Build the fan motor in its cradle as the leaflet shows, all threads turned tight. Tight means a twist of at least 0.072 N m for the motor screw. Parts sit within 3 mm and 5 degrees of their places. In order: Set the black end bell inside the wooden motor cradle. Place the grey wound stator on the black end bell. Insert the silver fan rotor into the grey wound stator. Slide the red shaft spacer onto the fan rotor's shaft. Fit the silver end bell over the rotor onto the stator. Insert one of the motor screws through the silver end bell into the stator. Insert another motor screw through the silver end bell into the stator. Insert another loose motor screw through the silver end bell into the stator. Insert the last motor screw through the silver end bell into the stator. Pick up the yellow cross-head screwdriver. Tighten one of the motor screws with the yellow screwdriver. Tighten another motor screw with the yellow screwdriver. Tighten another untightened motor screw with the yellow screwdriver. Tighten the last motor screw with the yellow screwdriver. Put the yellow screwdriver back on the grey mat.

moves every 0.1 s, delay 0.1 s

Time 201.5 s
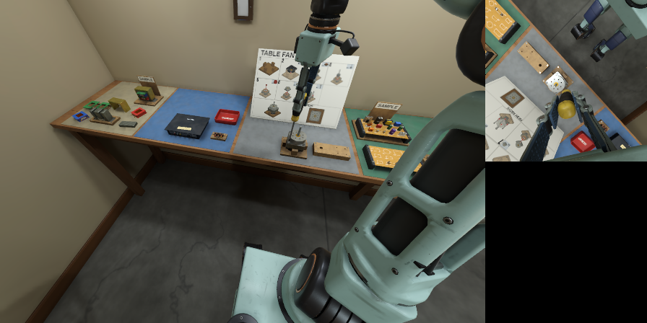C551 R546572369502600500421502438031e555505282

R500502501500556500500
R500502501500557499500
R500502500501557499500
R501502500501556500500
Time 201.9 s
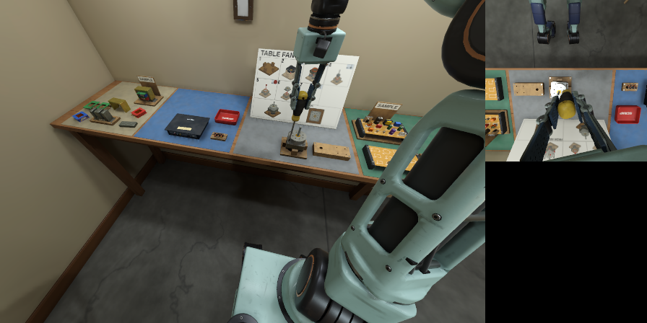C551 R546572369501600499401501517031e552505282

R501502500501555500500
R501502501500556500500
R501502501500556499500
R501502500500556499500
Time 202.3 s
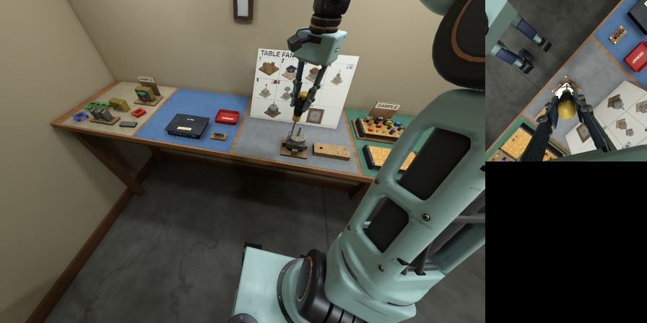C551 R546572369499600499445500584031e550505282

R501502500500556499500
R501502500500556500500
R500502500500555500500e498499497
R500502500500555500500
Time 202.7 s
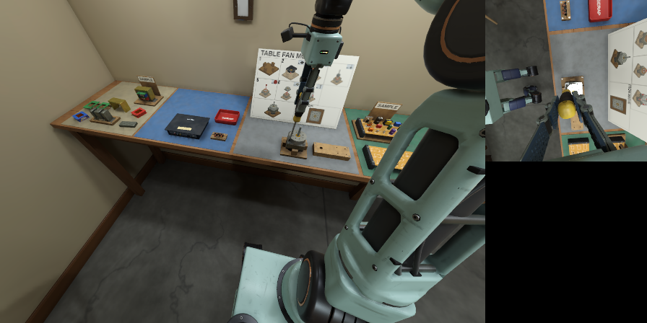C551 R546572369498600500525500597031e548504281

R500502500500556500500
R500502500500552500500
R500502500500533500500
hold
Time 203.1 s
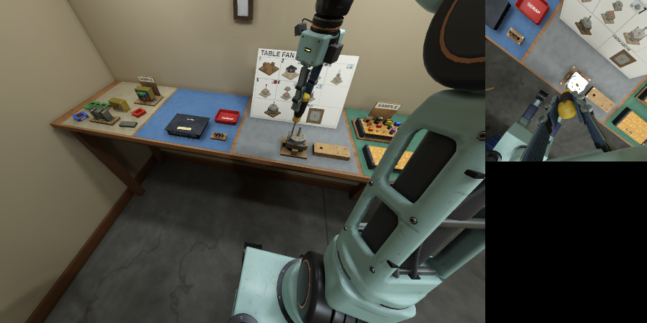C551 R546572369499600502584500554031e546503280

hold
hold
R500499500500494500500
R500496500500485500500
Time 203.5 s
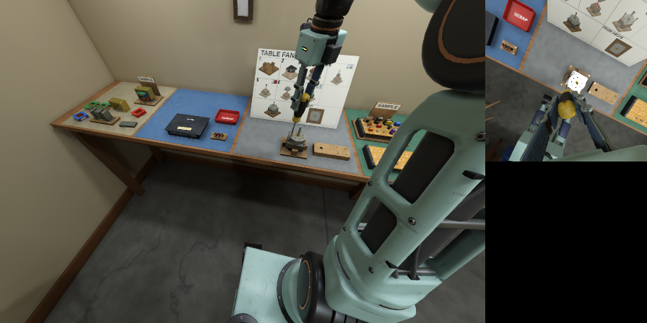C551 R546572369499600502586500551031e546504280

R500495500500469500500
R500497500500454499500
R500500500500448499500
R500500500499447500500
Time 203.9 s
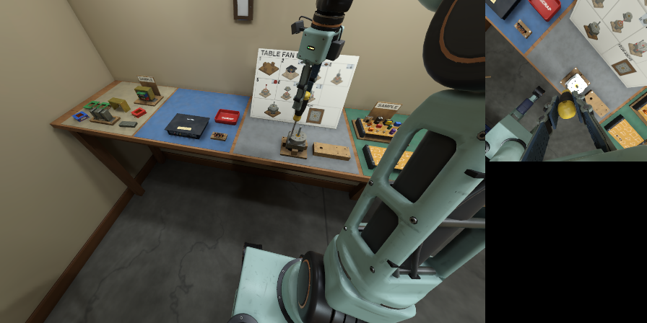C551 R546570369499600501549499587031e547504280

R500500500499446500500
R501500500500446500500
R500500499500446500500e508501501
R500500500500447500500
